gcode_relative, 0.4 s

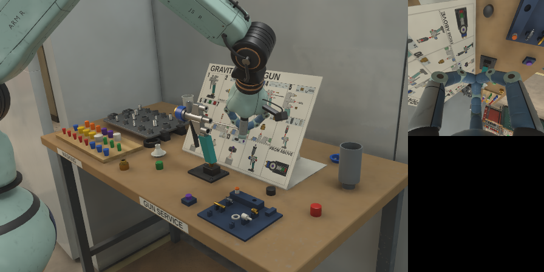R 485 -239 945, 31 41 -86, -89 45 -10, 0, tips 0 -8 133, 8 4 133, -5 4 131. Base. Camera -167 -835 1268, 62 70 -35, 73 -68 -7

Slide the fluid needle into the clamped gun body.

G91 G1 X-1.5 Y12.9 Z0.7 A-0.5 B0.0 C0.0 S0.0
